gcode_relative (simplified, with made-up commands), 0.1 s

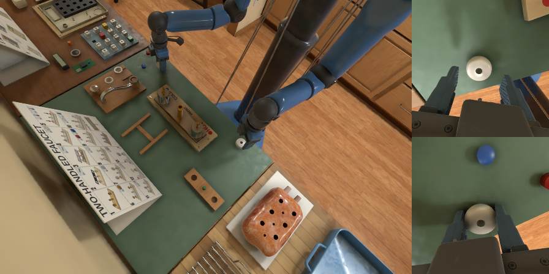R 381 -346 896, 0 0 -100, -36 -93 0, 43. L 385 172 939, 0 0 -100, -50 -87 0, 63. Base. Camera 806 243 1702, -37 -21 -91, -71 69 13

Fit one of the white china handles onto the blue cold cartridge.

T1 G91 G1 X0.7 Y0.2 Z3.7 A0.0 B0.0 C0.0 S32.2
